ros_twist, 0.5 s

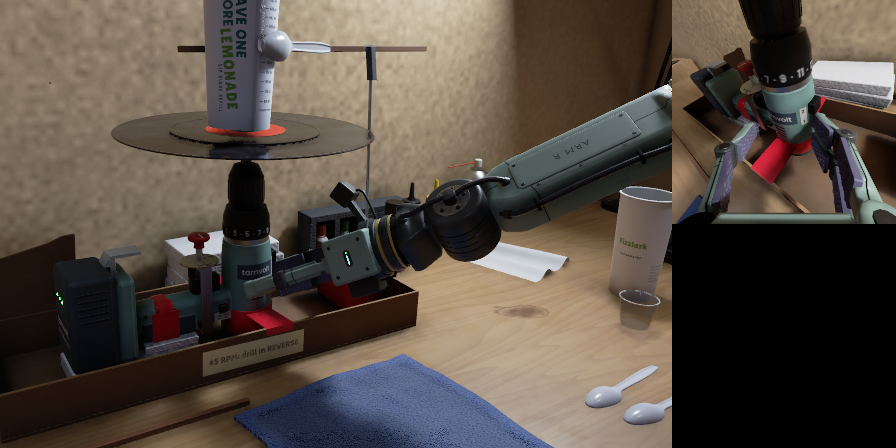R 597 619 89, 8 90 -44, 96 -19 -19, 69. Camera -127 414 412, 94 17 -31, 19 -98 4

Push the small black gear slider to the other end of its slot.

twist: {linear: {x: -0.019, y: -0.182, z: 0.046}, angular: {x: 0.00, y: 0.00, z: -0.01}}
gripper: {position: 0.069}
